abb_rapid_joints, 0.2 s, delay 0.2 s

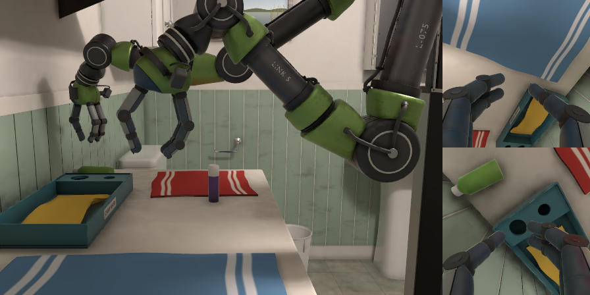R joints -3 48 53 -23 -69 -144, 789 -223 154, -1 -1 -100, -86 51 1, 30, tips 0 -24 146, 12 23 147, -12 23 146. L joints 0 6 130 -13 -87 -164, 531 248 207, 17 0 -99, 92 35 16, 33, tips 0 26 146, 12 -24 147, -12 -24 147. Torso joints 698. Base. Camera 416 910 318, 1 -99 -17, -100 -1 0
T_ROB_R: MoveAbsJ [-3.0,48.2,53.4,-22.9,-68.8,-144.2], vmax, fine, tool0;
T_ROB_R: g_MoveTo 30.1;
T_ROB_R: Set_thumb [0.0,-24.0,145.7];
T_ROB_R: Set_index [11.5,23.2,146.6];
T_ROB_R: Set_middle [-11.5,23.3,146.3];
T_ROB_L: MoveAbsJ [0.3,5.7,129.6,-12.8,-87.2,-163.5], vmax, fine, tool0;
T_ROB_L: g_MoveTo 33.0;
T_ROB_L: Set_thumb [0.0,25.8,145.5];
T_ROB_L: Set_index [11.5,-24.3,146.8];
T_ROB_L: Set_middle [-11.5,-24.4,146.6];
Set_torso [697.9];
Set_base [0.0,0.0,0.0];

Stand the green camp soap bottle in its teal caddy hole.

T_ROB_R: MoveAbsJ [-3.3,48.5,52.9,-23.0,-68.4,-143.8], vmax, fine, tool0;
T_ROB_R: g_MoveTo 31.6;
T_ROB_R: Set_thumb [0.0,-24.7,145.8];
T_ROB_R: Set_index [11.5,24.0,146.7];
T_ROB_R: Set_middle [-11.5,24.0,146.4];
T_ROB_L: MoveAbsJ [0.4,5.7,129.6,-12.7,-87.2,-163.6], vmax, fine, tool0;
T_ROB_L: Set_index [11.5,-24.4,146.7];
Set_base [-0.1,-0.2,0.0];
